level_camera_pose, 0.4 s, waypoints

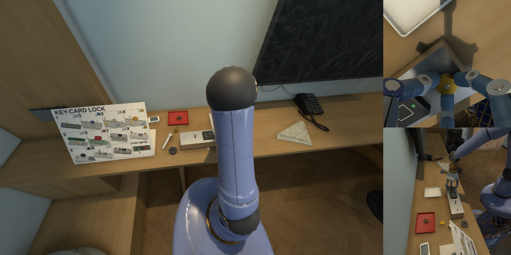R 171 621 462, 0 100 0, 51 0 -86, 20, tips 0 -19 145, 15 9 146, -15 9 146. Camera 701, 0 78 63, 100 0 0
R543655365500600500551500414020t500500500i500500500m500500500

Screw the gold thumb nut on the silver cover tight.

R543655365500600500537500407022t500499500i501500500m498501500
